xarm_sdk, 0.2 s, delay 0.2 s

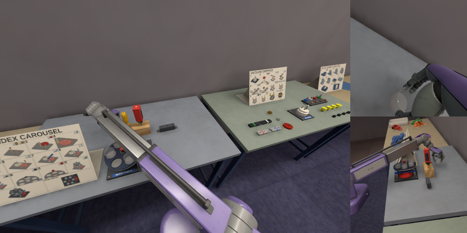R 677 560 50, 0 0 -100, 99 -11 -1, 42, tips 15 15 122, 24 71 123, 6 73 123, -8 29 70, -17 31 61. Base. Camera 40 167 644, 74 -6 -67, -8 -100 0
arm.set_servo_cartesian([676.5, 559.9, 50.1, -179.7, -0.1, 83.9])
arm.set_gripper_position(383)
arm.move_thumb(15.0, 14.8, 122.1)
arm.move_index(24.0, 70.9, 123.2)
arm.move_middle(6.4, 72.8, 122.6)
arm.move_ring(-8.2, 28.8, 69.8)
arm.move_little(-16.9, 31.0, 61.4)
base.move(0.0, 0.0, 0.0)

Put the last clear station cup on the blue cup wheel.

arm.set_servo_cartesian([666.5, 555.1, 139.4, -179.7, -0.1, 83.9])
arm.set_gripper_position(251)
arm.move_thumb(15.9, 21.7, 121.2)
arm.move_index(23.1, 64.4, 122.3)
arm.move_middle(6.5, 71.9, 122.0)
arm.move_ring(-8.4, 28.8, 68.6)
arm.move_little(-16.8, 31.6, 62.4)
